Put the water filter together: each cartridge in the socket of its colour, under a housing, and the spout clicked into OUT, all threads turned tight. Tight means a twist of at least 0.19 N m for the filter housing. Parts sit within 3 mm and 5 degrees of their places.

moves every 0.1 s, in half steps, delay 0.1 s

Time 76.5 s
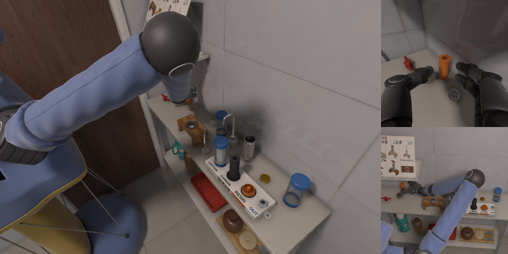C540 R477647503509547588599500490050t500463677i515535678m485536678e485529350

R501530560
R503528557e517544548
R502520547e523558521
R502514530e517546514
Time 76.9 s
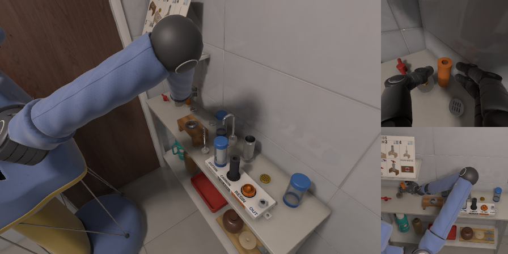C540 R478653515509547588599500490050t500463677i515535678m485536678e488534362

R499506515
R497500505
hold
hold
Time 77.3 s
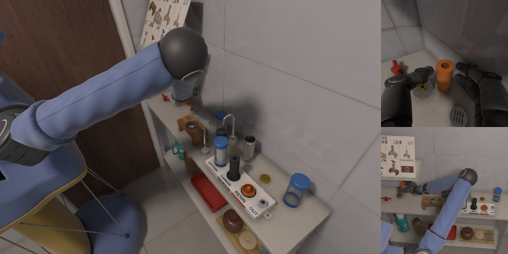C540 R478655519509547588599500490050t500463677i515535678m485536678e490539364

hold
hold
R498496499
hold
R496496498
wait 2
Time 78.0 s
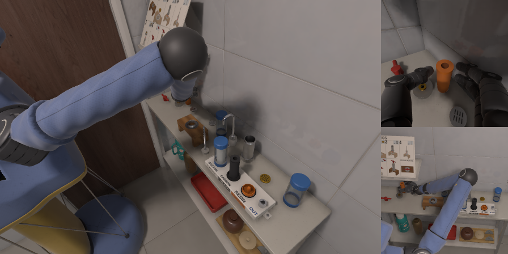C540 R478655519509547588599500490050t500463677i515535678m485536678e490539364

hold
R497496501t500505500i500495500m500496500
R497494501
Rt500505500i500495500m500496500
Rt500505500i500495500m500496500
Rt500505500i500495500m500496500
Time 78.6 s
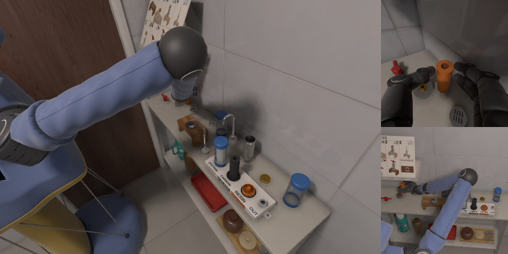C540 R478655519509547588599500490041t500468677i515531678m485532678e489539364

Rt500505500i500495500m500496500
Rt500505500i500495500m500496500
Rt500499500i500499500m500496501
Rt500499500m500496501
Rt500504499i500496499m500499500
